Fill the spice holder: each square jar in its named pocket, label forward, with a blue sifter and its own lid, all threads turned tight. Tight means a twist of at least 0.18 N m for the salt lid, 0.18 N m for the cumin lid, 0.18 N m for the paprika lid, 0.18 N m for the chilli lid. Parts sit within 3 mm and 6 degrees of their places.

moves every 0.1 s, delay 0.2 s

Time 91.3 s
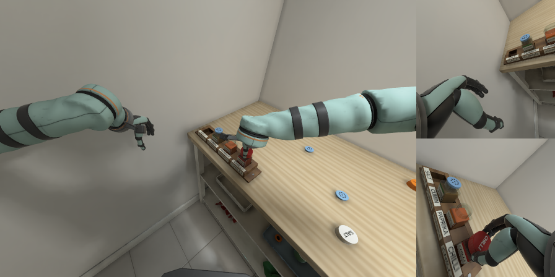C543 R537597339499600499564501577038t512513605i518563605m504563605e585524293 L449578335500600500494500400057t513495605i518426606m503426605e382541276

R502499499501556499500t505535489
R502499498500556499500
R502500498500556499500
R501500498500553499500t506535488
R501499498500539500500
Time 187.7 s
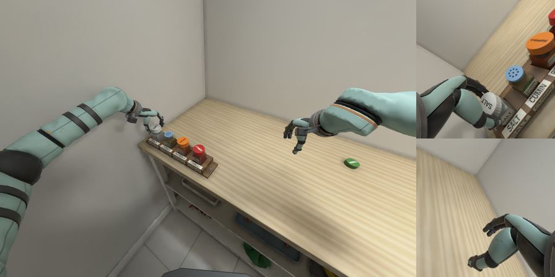C543 R567577330500600500506500600056t513505604i518573605m503573605e620514257 L440596374500600500436500423053t512493605i518428606m503428606e395559290

L501498499500495500500
L501498499500487500500
L500498499500471500500
L500498499500456500500
L500498499500450500500
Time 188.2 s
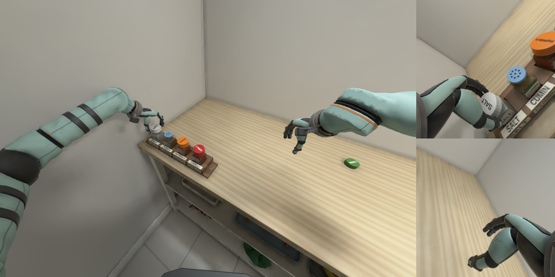C543 R567577330500600500506500600056t513505604i518573605m503573605e620514257 L440596374500600500449500414054t512494605i518427606m503427605e394557289

L501498500500449500500
L501498500500449500500
L500498500500449500500
L500498499500449501500e537492523
L500498499500449501500t500498500i500501500m500503500
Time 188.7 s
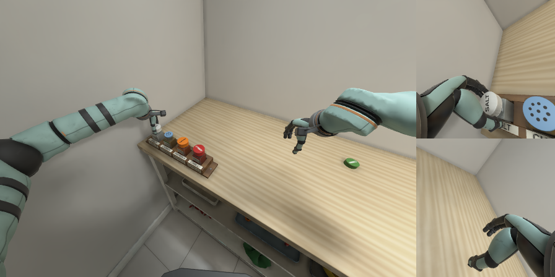C543 R567577330500600500506500600056t513505604i518573605m503573605e620514257 L439596375501600500541499409054t512494605i518427606m503427605e402553296

L499498499500449501500t500496500i500503500m500505500
L500498498499452501500m500505500
L501497497499471501500t500496500i500504500m500505500
Lt500497500i500503500m500505500
Lt500496500i500504500m500506500
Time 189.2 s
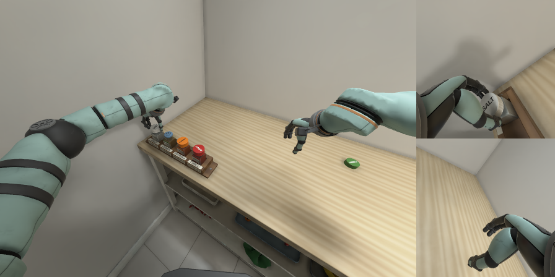C543 R567577330500600500506500600056t513505604i518573605m503573605e620514257 L439596375501600500597499477048t512491605i518430606m503432606e422549305

L499499498500500500500i500505500m500506500
Lt500501500i500506500m500501500
Li500503500
Lt500492499i500504499m500503499
Lt501483497i499509498m501506498
